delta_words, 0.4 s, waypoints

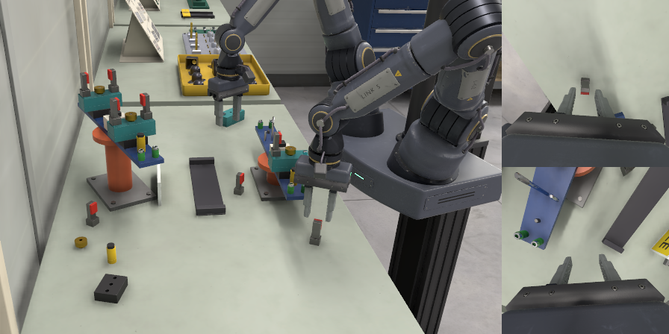R -39 565 1405, 0 100 0, -72 0 -69, 52. L 172 608 994, 0 100 0, -95 0 32, 36. Base. Camera 1536, 2 45 89, 100 -4 0

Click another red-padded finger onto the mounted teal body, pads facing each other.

R right 0 L right 1 down 49 near 1 ccw 1 B500500500
